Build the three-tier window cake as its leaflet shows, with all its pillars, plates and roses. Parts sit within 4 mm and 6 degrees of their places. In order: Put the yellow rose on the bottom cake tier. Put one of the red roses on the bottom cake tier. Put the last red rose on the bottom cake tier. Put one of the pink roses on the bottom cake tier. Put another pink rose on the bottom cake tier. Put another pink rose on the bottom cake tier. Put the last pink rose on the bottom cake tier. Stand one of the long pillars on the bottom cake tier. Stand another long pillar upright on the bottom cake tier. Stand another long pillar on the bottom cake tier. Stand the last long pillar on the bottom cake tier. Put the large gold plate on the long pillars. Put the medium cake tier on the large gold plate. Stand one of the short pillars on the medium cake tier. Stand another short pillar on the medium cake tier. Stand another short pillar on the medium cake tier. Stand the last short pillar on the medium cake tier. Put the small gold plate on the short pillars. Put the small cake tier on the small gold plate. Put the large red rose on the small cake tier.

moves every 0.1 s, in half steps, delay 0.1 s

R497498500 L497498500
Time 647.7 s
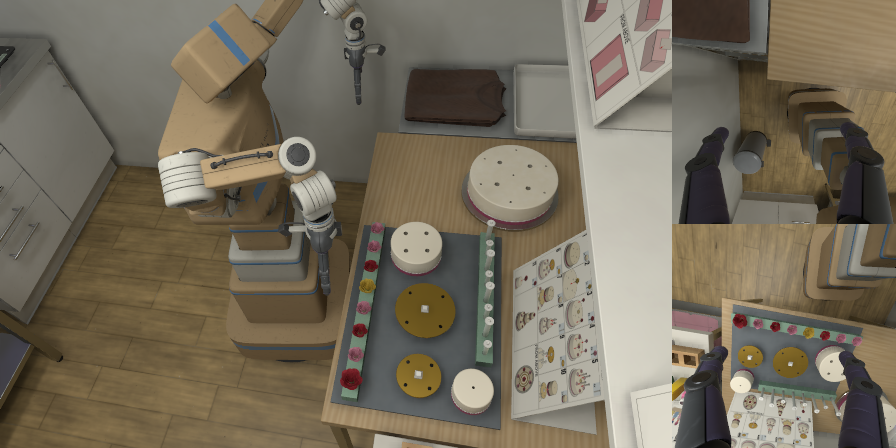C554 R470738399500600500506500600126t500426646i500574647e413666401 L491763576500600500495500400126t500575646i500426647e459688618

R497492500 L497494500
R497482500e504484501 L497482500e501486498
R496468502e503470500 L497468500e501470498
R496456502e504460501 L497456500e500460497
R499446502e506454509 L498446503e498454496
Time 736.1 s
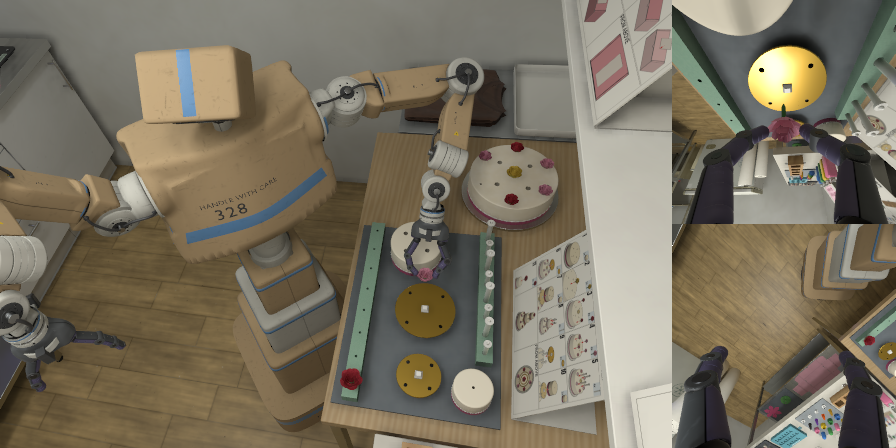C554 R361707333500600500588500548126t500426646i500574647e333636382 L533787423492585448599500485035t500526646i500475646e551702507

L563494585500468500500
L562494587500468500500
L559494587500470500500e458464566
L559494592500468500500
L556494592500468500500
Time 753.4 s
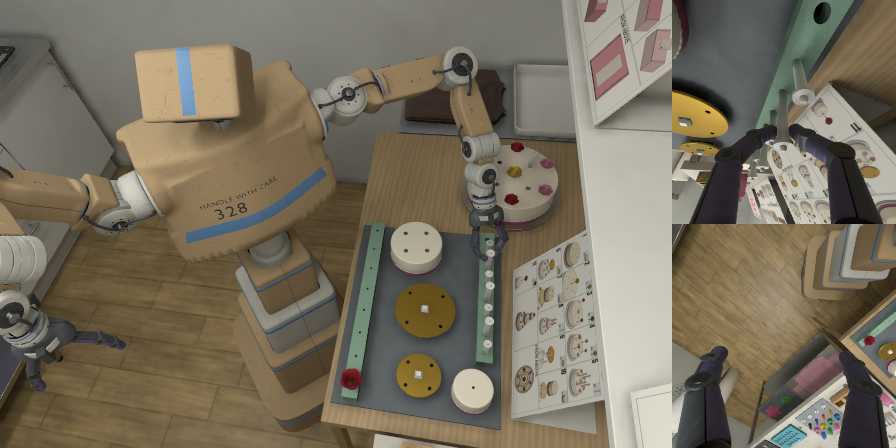C554 R361707333500600500588500548126t500426646i500574647e333636382 L573801434511585449598500521010t500512647i500485648e551702508

Lt500493496i500512494
Lt500489494i500517491
Li500516493
hold
hold
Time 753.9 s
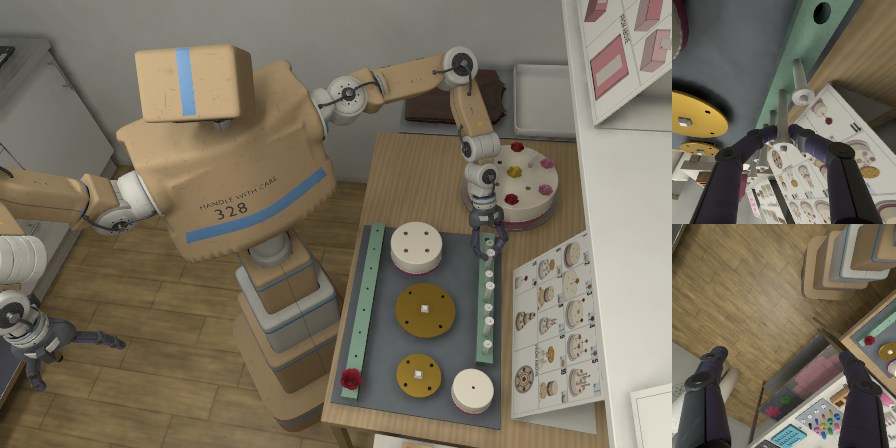C554 R361707333500600500588500548126t500426646i500574647e333636382 L573801434511585449598500521008t500512646i500487646e551702508

hold
hold
L497482500
L497460500
L499440502
L500426503500498500500
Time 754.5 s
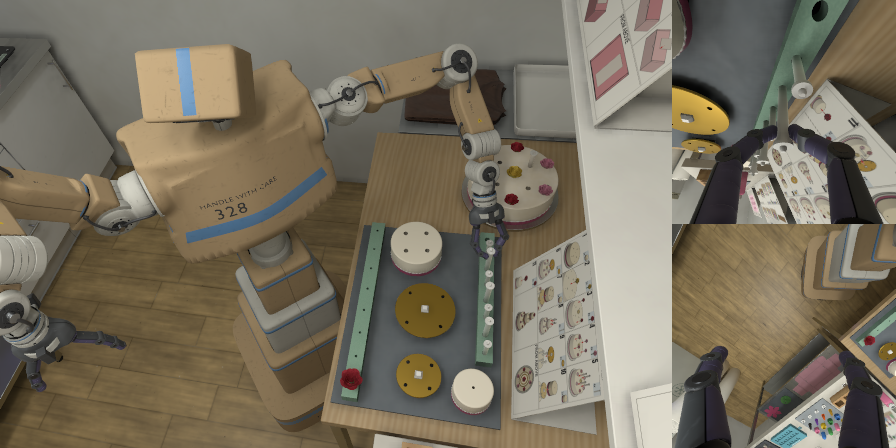C554 R361707333500600500588500548126t500426646i500574647e333636382 L573796434511585449598500521008t500512646i500487646e550699511

L504412511500490500500
L512404521500478500500e478478546
L523410540500468500500
L534428558500464500500
L545452574500464500500
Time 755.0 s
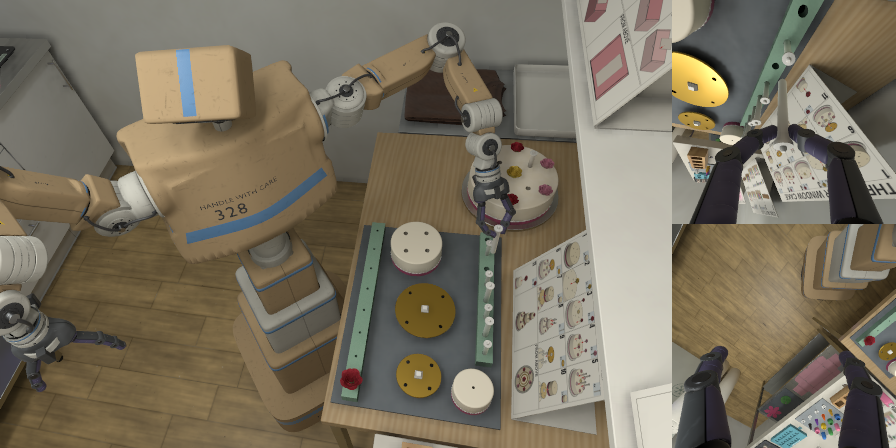C554 R361707333500600500588500548126t500426646i500574647e333636382 L577773440521585451592500539008t500512646i500487646e543693523

L552474584500462500500
L553488585500462500500
L553494585500462500500
L554496588500462500500e479496522
L552496587500462500500e482498517
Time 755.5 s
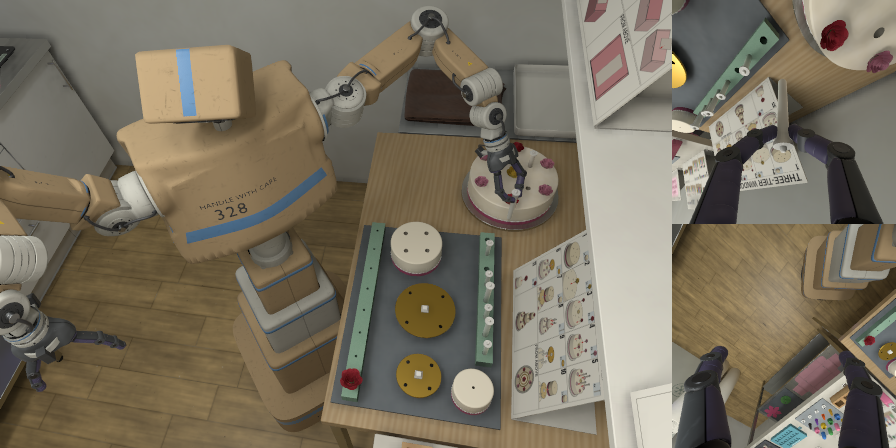C554 R361707333500600500588500548126t500426646i500574647e334637382 L592769463536585461573500568008t500511646i500487646e535689532

L554496588500462500500e489500512
L551496586501462498500
L552502584501466498500
L549512582501472498500
L535520556501484498500
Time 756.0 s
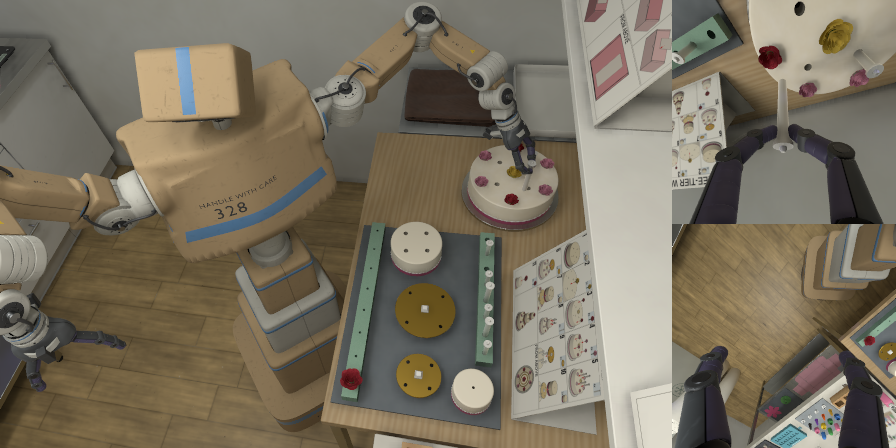C554 R361707333500600500588500548126t500426646i500574647e333636381 L609770489547585476545500589008t500511646i500487646e533689534

L517526530
L503520512501498498500
hold
hold
hold
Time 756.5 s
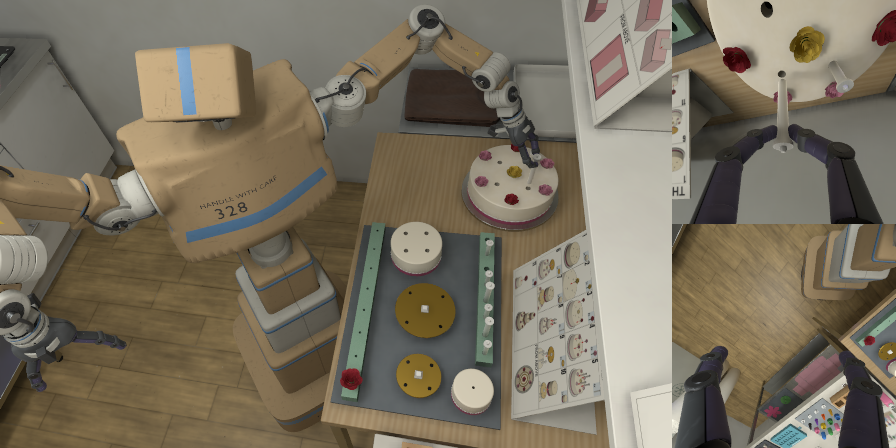C554 R361707333500600500588500548126t500426646i500574647e333636381 L611774493548585478542500591008t500511646i500487646e534690533

L500506500497500498500
L500516500495500496500
L500520500
L497520500498500496500
L497518500
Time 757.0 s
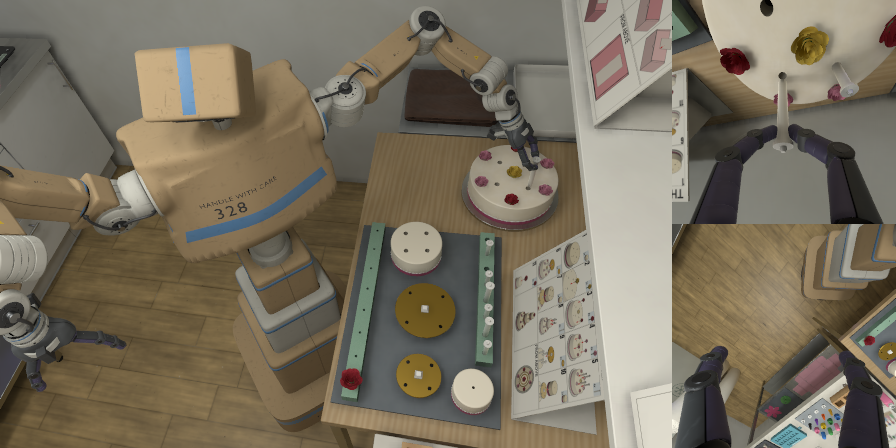C554 R361707333500600500588500548126t500426646i500574647e333636381 L612779493550583476542501591008t500511646i500487646e535691532

L497518500
L497524500
L495538504
L499542502
L499540502t500495498e511516488
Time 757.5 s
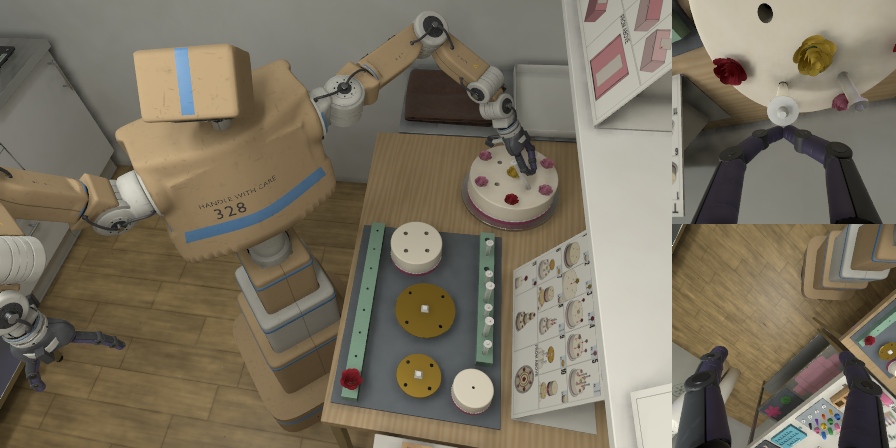C554 R361707333500600500588500548126t500426646i500574647e333636381 L612786493551583476542501591000t500506643i500494643e537694530

L497534500t500501503i500498503e512516487
L494526501e514516488
L496512502t500499502i500500502
L497502500500500500500t500497500i500504500
L497498500t500498499i500502499
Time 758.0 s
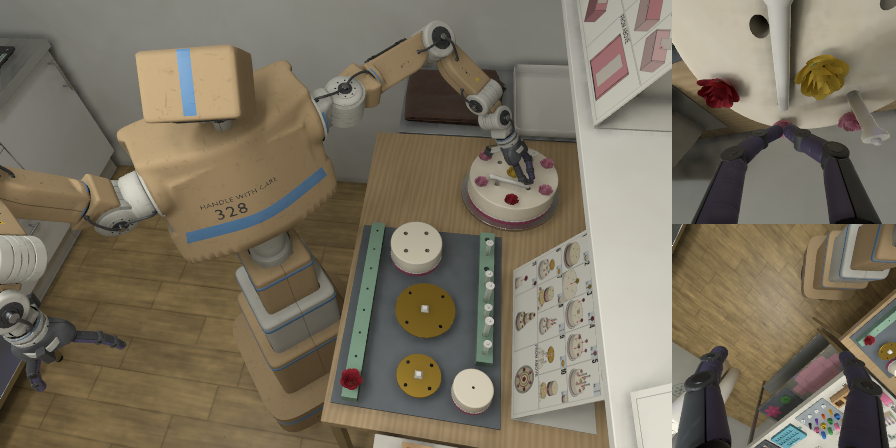C554 R361707333500600500588500548126t500426646i500574647e333636382 L612794493551583476542501591000t500507646i500492647e540697527

Lt500494497i500509496
L497494500t500492496i500511495
L497482500501502498500t500500499i500503498
L496470502504506498500t500514500i500488500
L495470504507510498500t500519501i500478501
L495474504508514496500t500521501i500478501
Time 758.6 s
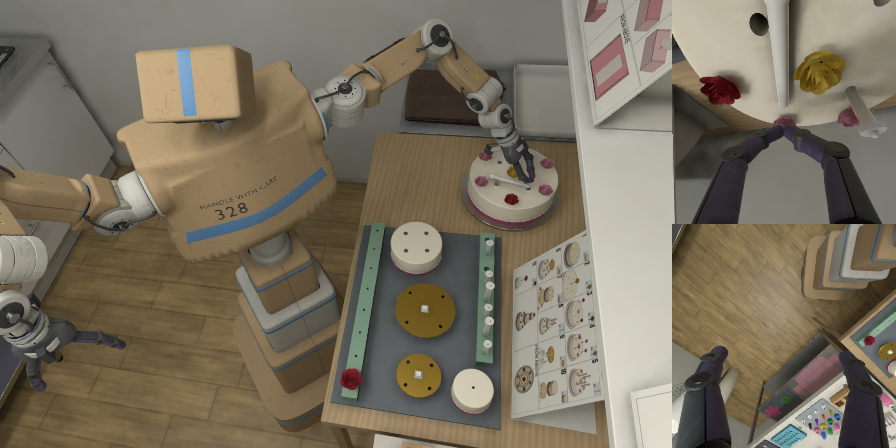C554 R361707333500600500588500548126t500426646i500574647e333636382 L611791493550583476545499589009t500514646i500488646e538695529

L496480502509516494500t500513500
L495484504510518493500i500494500
L493488502510518493500
L494488501510518493500
L495488504510518493500
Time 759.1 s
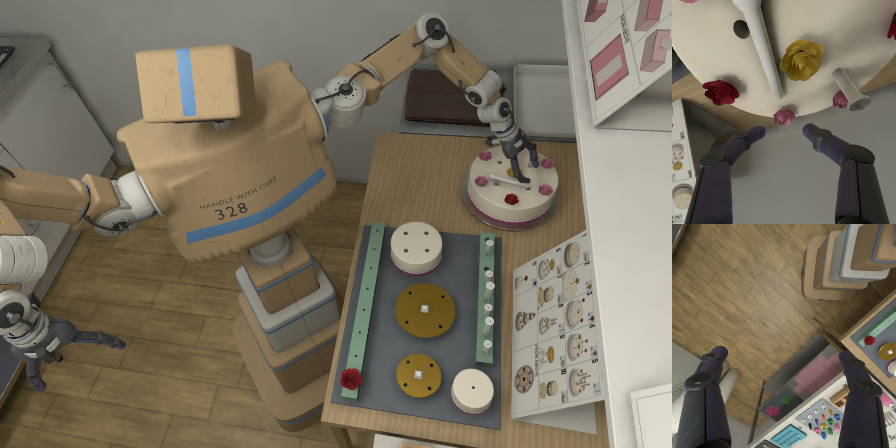C554 R361707333500600500588500548126t500426646i500574647e333636381 L610787493551582476558488581044t500530646i500470647e536693531

L495490504513520492500
L495492504513520492500
L493492502510518493500
L492492504510518493500
L492492504513520492500
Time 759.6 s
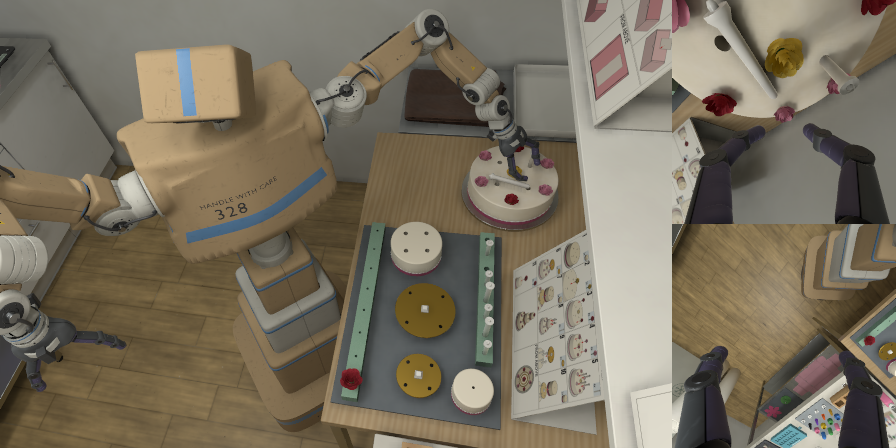C554 R361707333500600500588500548126t500426646i500574647e333636381 L610785494552582476570475567044t500530646i500470647e535691532

L493492502513522492500
L493492502513520492500
L493492502513520492500
L492492504513522492500
L492494504513522492500
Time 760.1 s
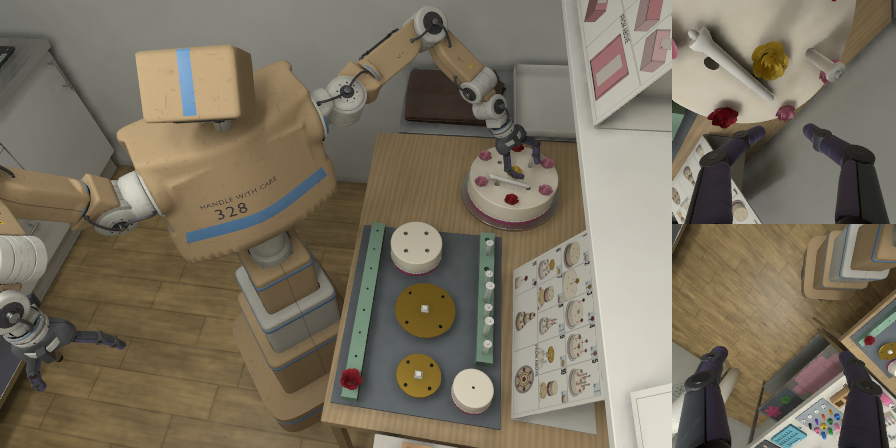C554 R361707333500600500588500548126t500426646i500574647e333636381 L608784494553581476579463549044t500530646i500470647e535689532

L492494504514522491500
L492494504514524491500
L492492504514524491500
L490494503514524491500e492498507
L490494503517526490500
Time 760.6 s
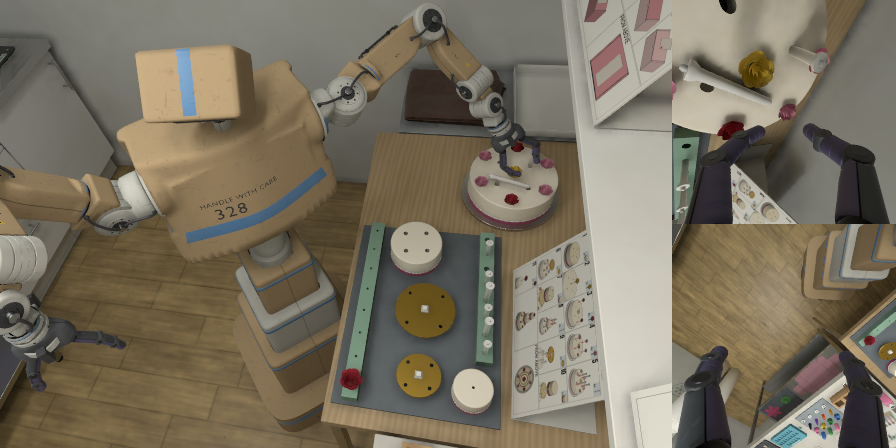C554 R361707333500600500588500548126t500426646i500574647e334636381 L607783495554580475584451524044t500530646i500470647e534687533

L491494506517526490500
L491494506517528490500
L489494504518528489500
L489494504518528489500
L489494504518528489500
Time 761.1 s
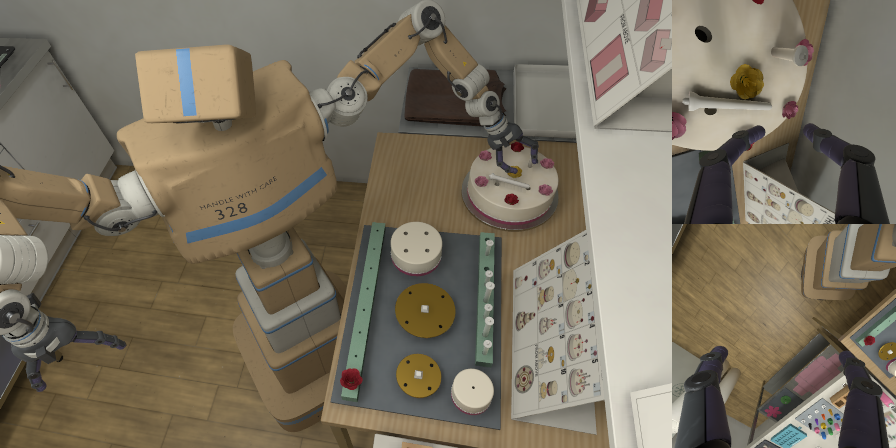C554 R361707333500600500588500548126t500426646i500574647e334636381 L605782496556579475580441491044t500530646i500470647e533685533

L489494504518530489500
L489494504518530489500
L489496504518526489500
L492496504512516494500
L496496502504506498500
